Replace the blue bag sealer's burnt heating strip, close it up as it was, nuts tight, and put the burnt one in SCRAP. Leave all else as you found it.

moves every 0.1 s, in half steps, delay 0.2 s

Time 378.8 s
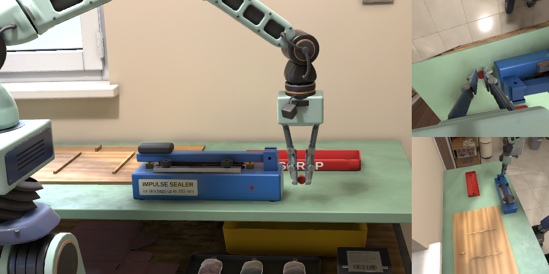C515 R543613604502600509401501515016e470495582

R425468455508502501500
R442476482506502501500
R463484508506502501500
R483494514
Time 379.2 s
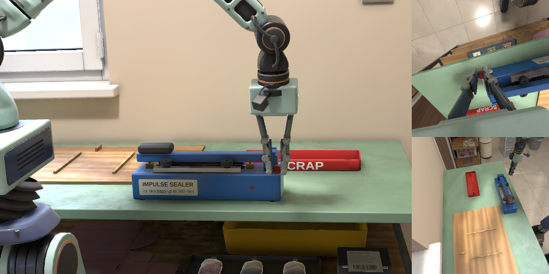C515 R529605595504599515402501517016e462479573

R494500505
hold
hold
R502500504
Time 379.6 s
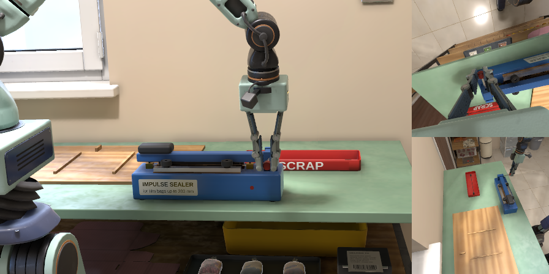C515 R527605597503599517402500518016e461477573

R505500508
R505500510
R503500508
R501502506
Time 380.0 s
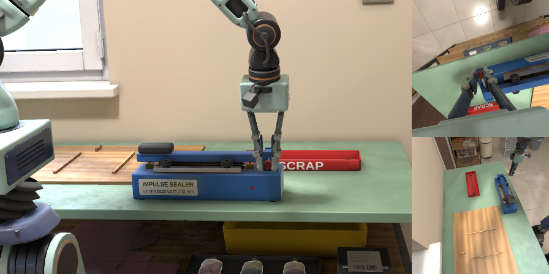C515 R528605598503599517402500518016e461478574

hold
R496502502
R494502503
R496498502
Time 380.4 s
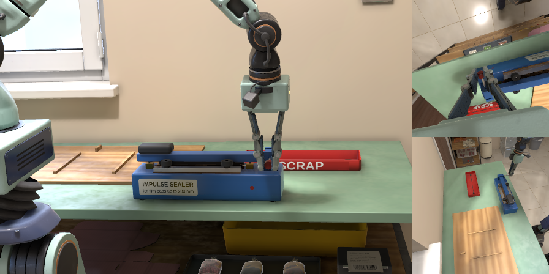C515 R527605599503599517402500518016e461478574

R498496500
R502498500
R504500502
R504500504
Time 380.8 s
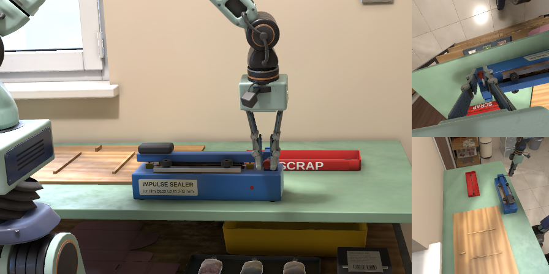C515 R527605599503599517402500518016e461478574

R501500508
R501500510
R501500510
hold
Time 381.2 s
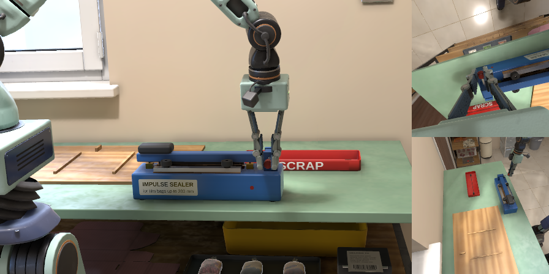C515 R528605601503599517402500518016e461478575

hold
R500500500
hold
R500500502
R503500514
R505500528
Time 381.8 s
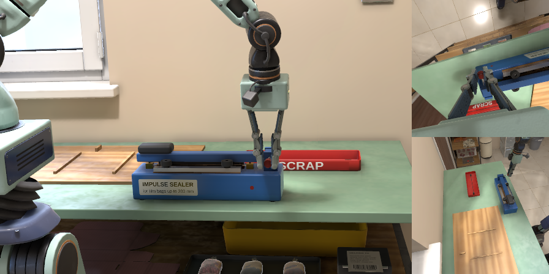C515 R528605602503599517402500518016e461478576

R505500534
R505500532
R504500522
R501500514
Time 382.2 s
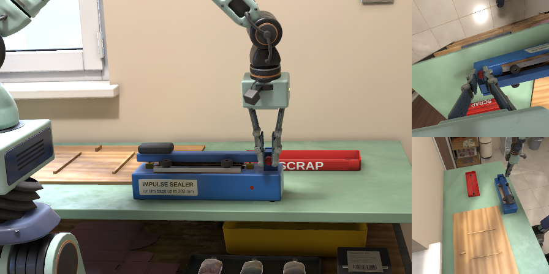C515 R529605608503599517402500518016e461480579

R501500508
R501500506
hold
hold
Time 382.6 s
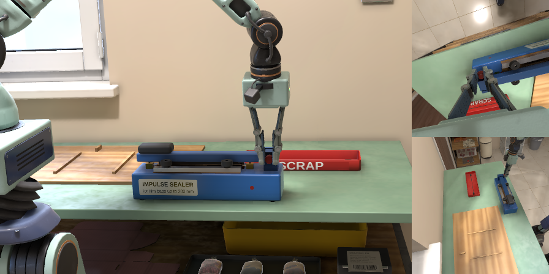C515 R529605610503599517402500518016e461481580

R500498500500500500516
hold
hold
R500502500
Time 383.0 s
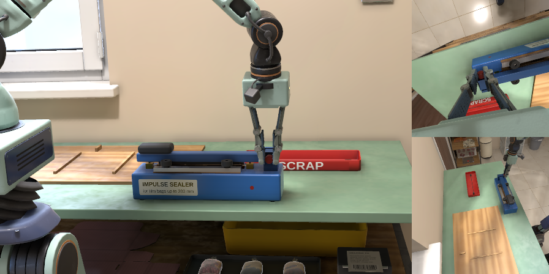C515 R529604610503599517402500518026e461481580

hold
hold
R500486500
R500462500
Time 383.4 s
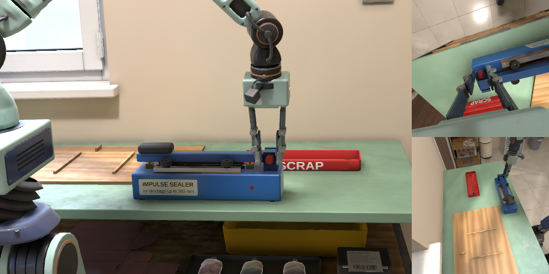C515 R529605610503599517402500518032e461481580

R489438495496500500500
R473424489488500501500
R454424480484500504528
R441428476482498504500
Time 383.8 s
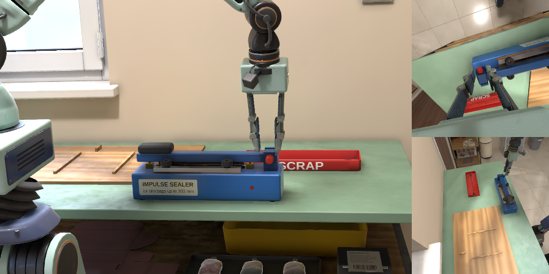C515 R527593609503599513402500518032e455474580

R441450474482498504500
R452476479486500503500
R469496487490500503500
R485502493
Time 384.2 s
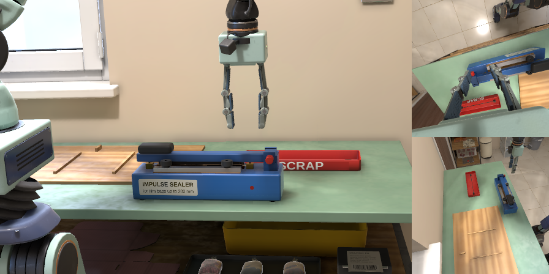C515 R515582604501600502402501517060e444465581

R496502498
hold
hold
hold
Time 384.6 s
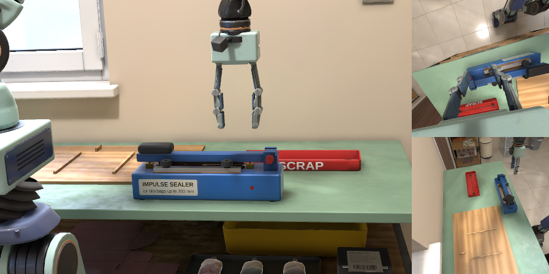C515 R513582603500600500402500517060e443464582

hold
hold
hold
hold
